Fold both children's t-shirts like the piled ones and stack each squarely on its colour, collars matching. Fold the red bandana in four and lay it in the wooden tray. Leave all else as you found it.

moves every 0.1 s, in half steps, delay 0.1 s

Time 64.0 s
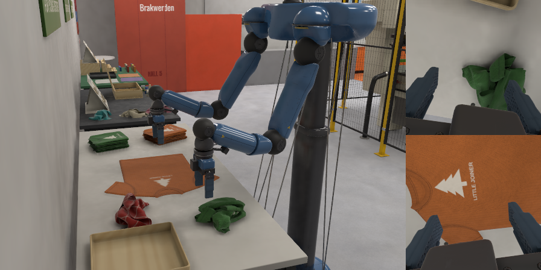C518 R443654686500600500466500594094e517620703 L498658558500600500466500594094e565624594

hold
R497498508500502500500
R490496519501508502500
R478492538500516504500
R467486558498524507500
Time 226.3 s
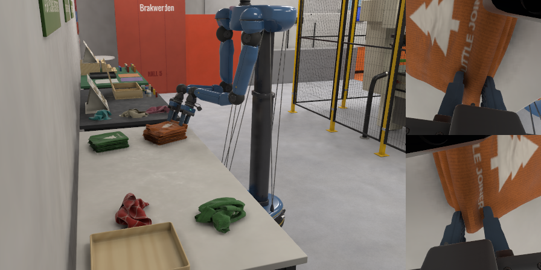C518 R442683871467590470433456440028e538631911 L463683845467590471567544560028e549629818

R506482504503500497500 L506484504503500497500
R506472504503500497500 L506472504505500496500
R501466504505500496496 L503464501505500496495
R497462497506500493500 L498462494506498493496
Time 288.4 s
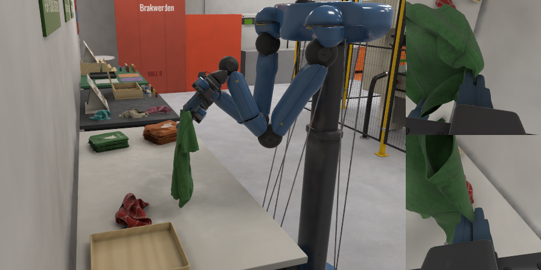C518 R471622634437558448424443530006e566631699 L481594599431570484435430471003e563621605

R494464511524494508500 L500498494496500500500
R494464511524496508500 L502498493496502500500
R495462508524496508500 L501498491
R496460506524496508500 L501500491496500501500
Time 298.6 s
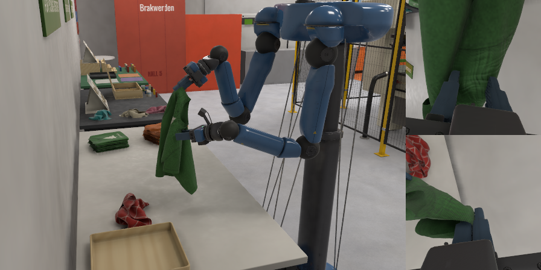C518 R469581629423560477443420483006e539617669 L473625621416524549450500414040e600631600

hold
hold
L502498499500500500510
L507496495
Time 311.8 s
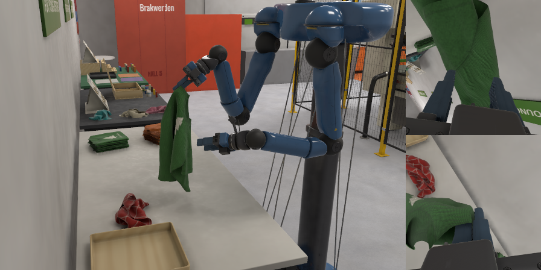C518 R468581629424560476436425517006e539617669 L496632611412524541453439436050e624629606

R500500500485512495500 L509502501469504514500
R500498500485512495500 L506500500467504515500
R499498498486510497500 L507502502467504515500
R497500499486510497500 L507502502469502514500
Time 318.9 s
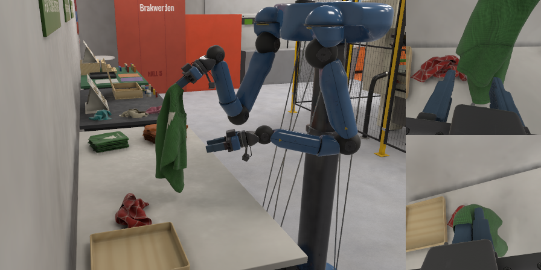C518 R466581628424560477475507597006e538616669 L501634611403524508509499600050e637625597

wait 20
R503498501497502499500 L500498500500502500500
R503498501493506498500 L501500497
R503500501488510496500 L500500494500504500500
R503500501485512495500 L501500491500506500500
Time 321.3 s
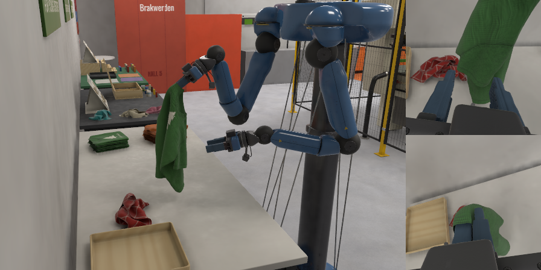C518 R466581628423560477479510597006e538616669 L501634611403524510510499600050e638625598

R503500501481516495500 L500500489500508500500
R504498500476518494500 L500500489498508501500
R505498502476518492500 L500498489498508501500
R505500502476518492500 L500498489500508500500
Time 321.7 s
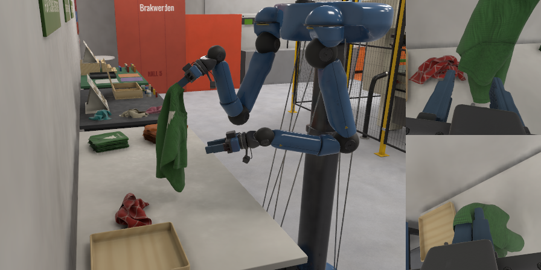C518 R467581629423560477491526596006e538616669 L501634609404524515516500599050e638625601

R505500502476518492500 L499500487500508500500
R504498500476518492500 L499500487500510500500
R504498500476520492500 L500498489500510500500
R505500502476520494500 L500498489500508500500
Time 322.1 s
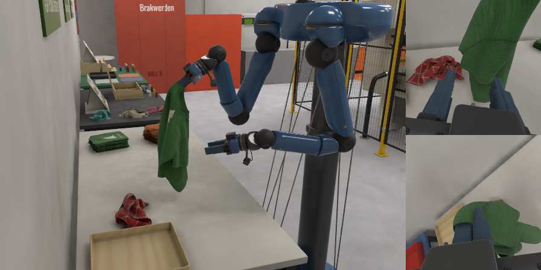C518 R468581629424560476507544590006e538616669 L501634606405524522522500597050e636626605

R505500502476518494500 L500500489500508500500
R504498500478518493500 L500500489500508500500
R503498501477518492500 L499500487499508498500
R503500503476518492500 L499500487500510500500
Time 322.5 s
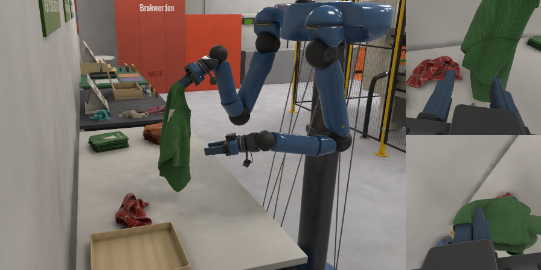C518 R468581629424560477522558579006e539617669 L501634604407524528528500596050e633626608

R503500503478516493500 L500500489500508500500
R504500500481514496500 L501500491500506500500
R504498500486510497500 L500498494500504500500
R503498501493506498500 L500498496500502500500
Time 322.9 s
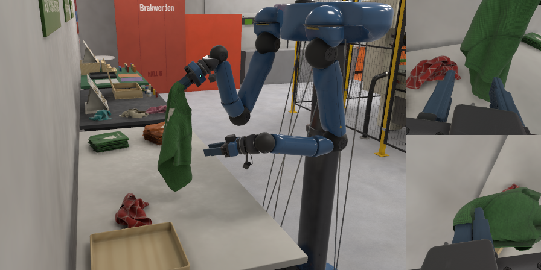C518 R469581629424560476533568565006e539617669 L501634601409524533534500594050e630627610

R500498500497504499500
hold
hold
hold
hold
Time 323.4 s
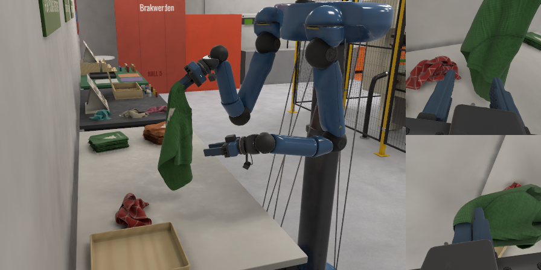C518 R469581629424560477535569563006e539617669 L501634601409524533534500594050e629627610

hold
hold
hold
hold
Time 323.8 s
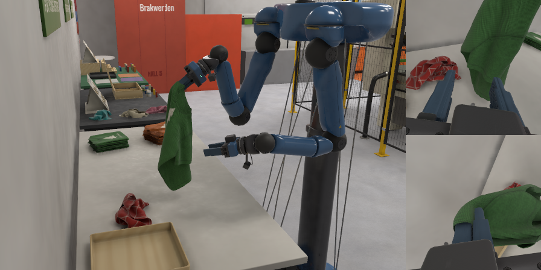C518 R469581630424560477535569563006e539617669 L501634601409524533534500594050e629627610

hold
hold
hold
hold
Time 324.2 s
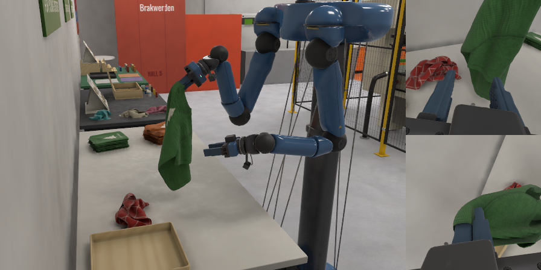C518 R469581630424560477535569563006e539617669 L501634601409524533534500594050e629627610

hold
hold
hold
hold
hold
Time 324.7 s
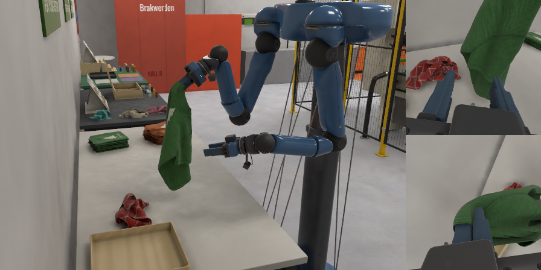C518 R469581629424560477535569563006e539617669 L501634601409524533534500594050e629627610

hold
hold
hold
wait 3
R497500499 B498500500
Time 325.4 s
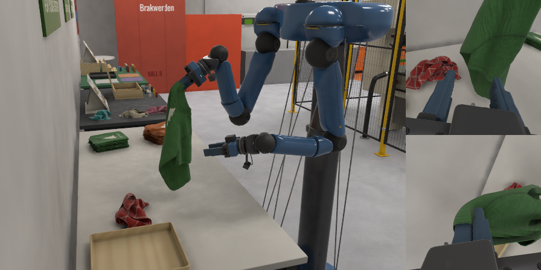C518 R469581629424560477535569563006e539617669 L501634601409524533534500594050e629627610

R493500498 B496500500
R493498498 B495500500
R492496497 B494500500
R487498494 B492499500
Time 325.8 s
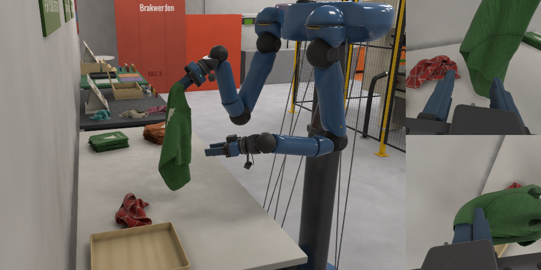C518 R469581629424560477535569563006e540617669 L503634601409524533534500594050e630627611

R483500494 B491499500
R481498495 B490500500
R479498495 B489500500
R479498491 B488499500
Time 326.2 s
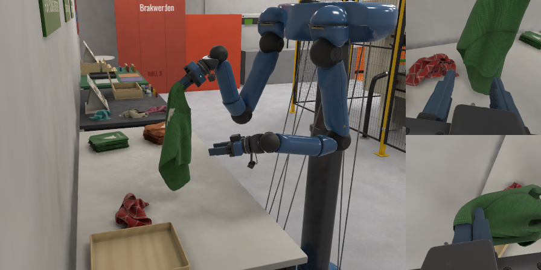C518 R469581630424560477536569563006e542616670 L507634603409524533534500594050e634627612

R477498490 B487499500
R476498492 B485500500
R473498491 B485500500
R472498489 B485499500
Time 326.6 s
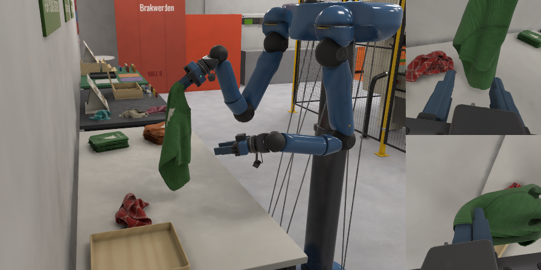C518 R469581629424560477536569563006e544614671 L512634605409524533534500594050e639627614

R472498489 B484499500
R469500491 B483499500
R469500491 B483499500
R470498490 B484499500
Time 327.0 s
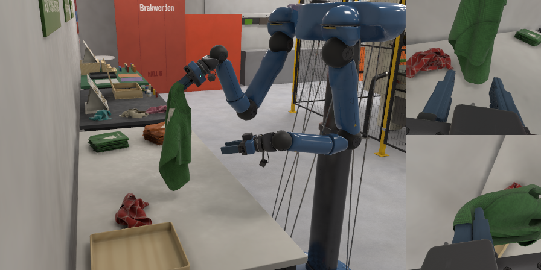C518 R469581629424561477536569563006e548611673 L519634607409524533534500594050e646627616

R472498489 B484499500
R472498487 B484499500
R470500490 B484500500
R471498492 B485500500
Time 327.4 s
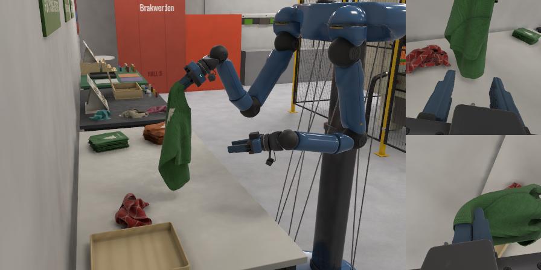C518 R469581629424560477535569563006e551609674 L526634610409524533534500594050e653627619

R473498491 B485499500
R475500490 B486499500
R476498492 B487500500
R477498492 B488500500
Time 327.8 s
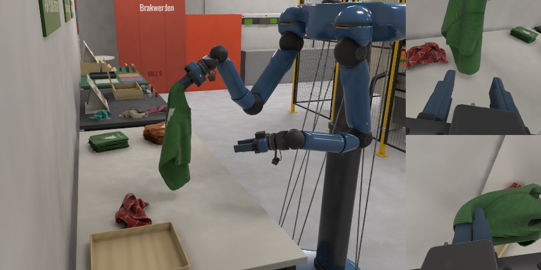C518 R469581630424560477535569563006e554606676 L532634612409524533534500594050e659627621

R479500491 B489499500
R482498492 B490499500
R485500495 B491500500
R486500497 B492500500
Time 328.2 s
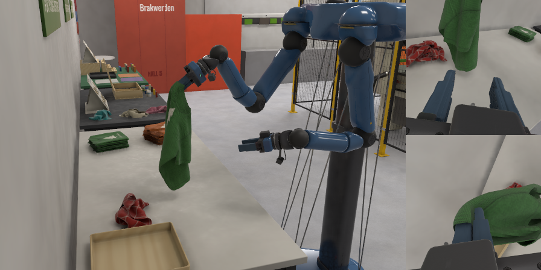C518 R469581629424560477535569563006e557604676 L536634613409524533534500594050e664627623

R490498497 B494500500
R492498497 B496500500
R493500498 B497500500
hold
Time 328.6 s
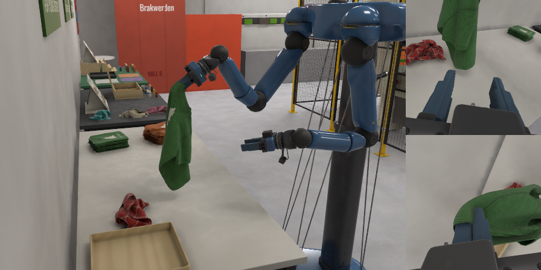C518 R469581629424560477535569563006e558603677 L539634614409524533534500594050e666627623

hold
hold
hold
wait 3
R500500500501500497500 L497500499
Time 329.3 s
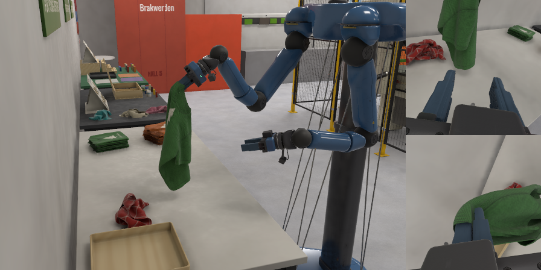C518 R469581630424560477535569563006e558603677 L539634614409524533534500594050e667627624

R500500500502500493500 L494500496
R498500501502500489500 L491502493
R497502499505500485500 L487502490
R497500499506500483500 L485502489
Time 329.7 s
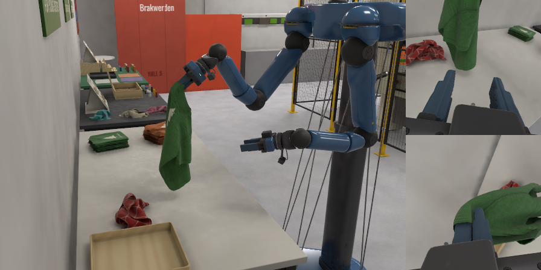C518 R469581630427564478539566564006e557601676 L537634613409524533534500594050e665628623

R500500500505500481500 L484502487
R500500500505500481500 L484502487
R500500500505500481500 L484502487
R500500500505500481500 L484502487
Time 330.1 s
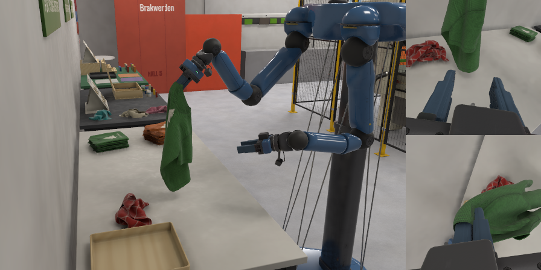C518 R469582629436575481547557567006e552594674 L534635611409524533534500594050e661629622

R500502500505500481500 L484502487
R498500501505500481500 L484500487
R498498501505500481500 L485502489
R500500500505500481500 L485504489
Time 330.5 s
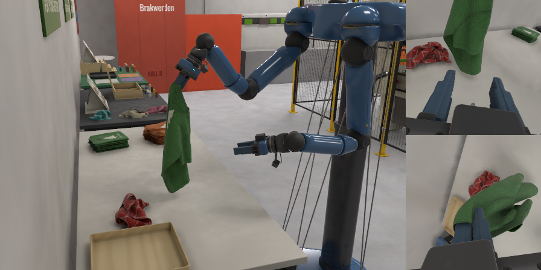C518 R468582629448584484555547569006e547587672 L530635608409524533534500594050e657630621

R500500500506500483500 L484502487
R500500500505500481500 L484502487
R500498500505500481500 L484502487
R500498500506500483500 L485502489
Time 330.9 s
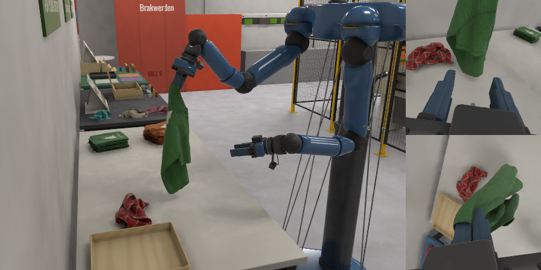C518 R468582629461591488561535571006e543579671 L527636605409524533534500594050e652630619

R500500500504500483500 L486502491
R500498500502500489500 L488500492
R502498499502500493500 L493500494
R502498499
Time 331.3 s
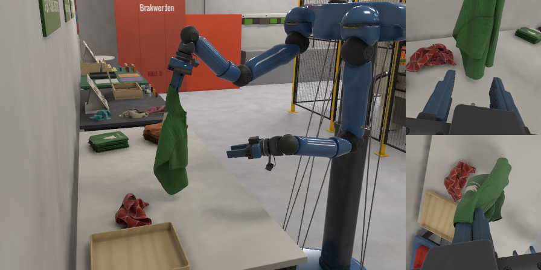C518 R468582629472596492565525572006e539572670 L523637603409524533534500594050e649631617

hold
hold
hold
hold
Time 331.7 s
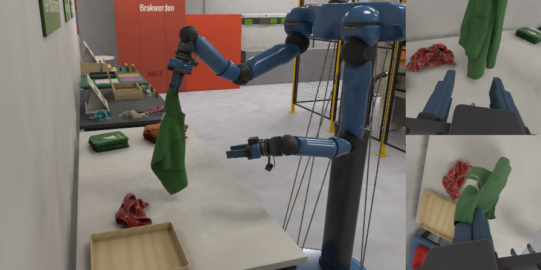C518 R468582629473596492565524572006e539571670 L523637602409524533534500594050e649631617

hold
hold
hold
hold
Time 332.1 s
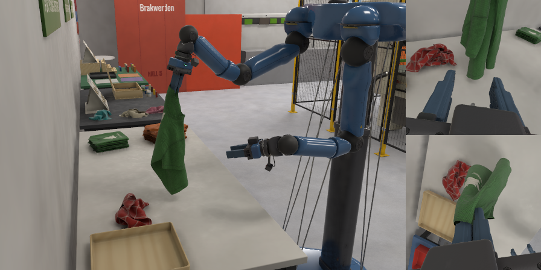C518 R468582629473596492565524572006e539571670 L523637602409524533534500594050e649631617

hold
hold
hold
hold
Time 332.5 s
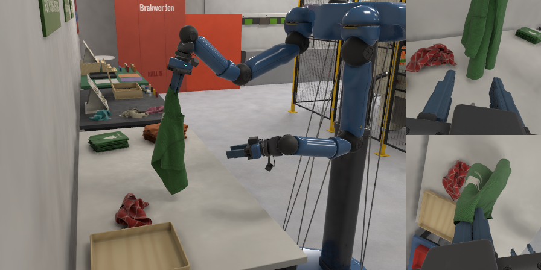C518 R468582629473596492565524572006e539571670 L523637602409524533534500594050e649631617

hold
hold
hold
R503500501501500497500
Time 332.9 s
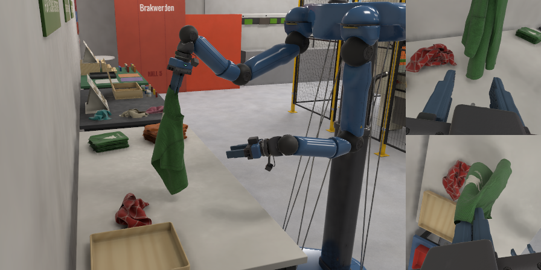C518 R468582629473596492565524572006e539571670 L523637602409524533534500594050e649631617

hold
R500498500
hold
hold
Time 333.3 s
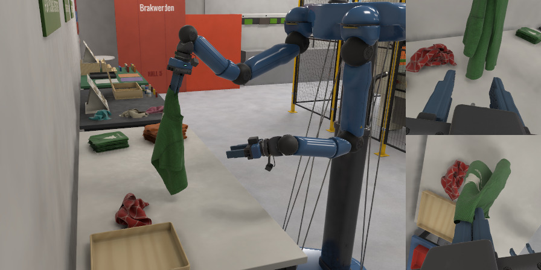C518 R468582629474596493565523572006e539570670 L523637602409524533534500594050e649631617

hold
hold
hold
hold
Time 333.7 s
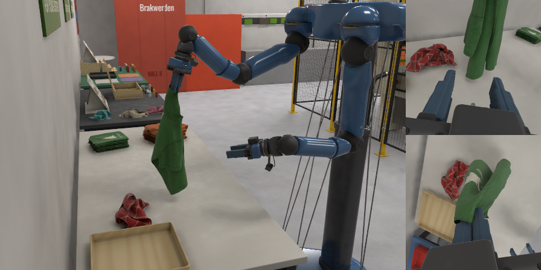C518 R468582629474596493565523572006e539570670 L523637602409524533534500594050e649631617

hold
hold
hold
hold
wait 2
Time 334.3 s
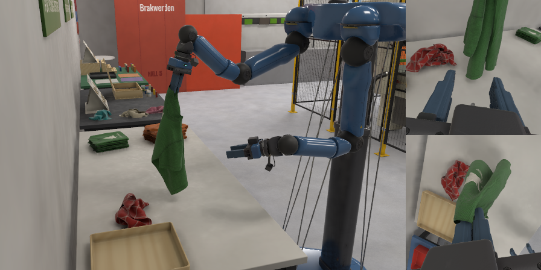C518 R468582629474596493565523572006e539570670 L523637602409524533534500594050e649631617

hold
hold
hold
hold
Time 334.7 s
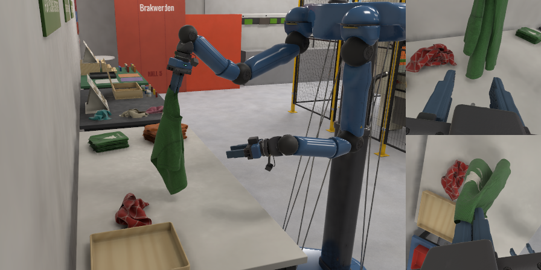C518 R468582629474596493565523572006e539570670 L523637602409524533534500594050e649631617

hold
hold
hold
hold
